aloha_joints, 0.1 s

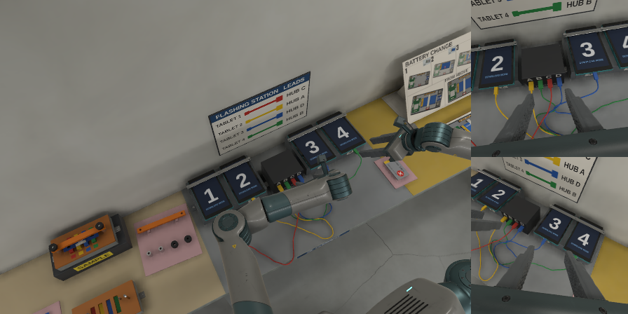R joints 71 82 -67 126 -105 58 24, 578 -394 1111, 58 25 -78, 39 -92 0, 58. L joints 77 -5 -89 96 -137 98 96, 609 -170 1013, 57 -1 -82, -1 -100 0, 60. Torso joints 788. Base. Camera 110 217 2179, 52 -14 -84, -43 -90 -11
[1.351, -0.083, -1.545, 1.673, -2.397, 1.717, 1.670, 0.47, 1.237, 1.437, -1.171, 2.198, -1.828, 1.013, 0.420, 0.46, 0.788, 0.000, 0.000, 0.000]

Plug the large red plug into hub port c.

[1.362, -0.085, -1.548, 1.673, -2.384, 1.718, 1.676, 0.47, 1.238, 1.436, -1.170, 2.198, -1.828, 1.015, 0.420, 0.46, 0.787, 0.000, 0.000, 0.000]
